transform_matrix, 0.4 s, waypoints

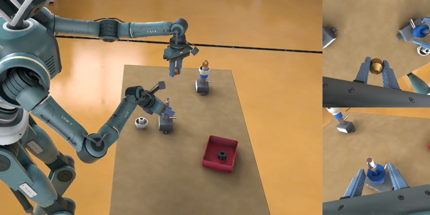R 581 -18 905, 69 37 -62, 47 -88 -1, 51. L 631 122 996, 0 0 -100, -83 -55 0, 26. Base. Camera 258 -1529 1997, 16 80 -57, 99 -15 6
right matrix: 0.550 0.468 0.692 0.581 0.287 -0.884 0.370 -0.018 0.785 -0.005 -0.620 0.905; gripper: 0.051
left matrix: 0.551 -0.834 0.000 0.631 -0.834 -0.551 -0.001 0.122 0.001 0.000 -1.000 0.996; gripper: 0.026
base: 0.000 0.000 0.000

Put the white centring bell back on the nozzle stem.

right matrix: 0.550 0.468 0.692 0.564 0.287 -0.884 0.370 -0.026 0.785 -0.005 -0.620 0.920; gripper: 0.080
left matrix: 0.551 -0.835 0.001 0.631 -0.835 -0.551 -0.001 0.122 0.001 0.000 -1.000 0.997; gripper: 0.000
base: 0.000 0.000 -0.001
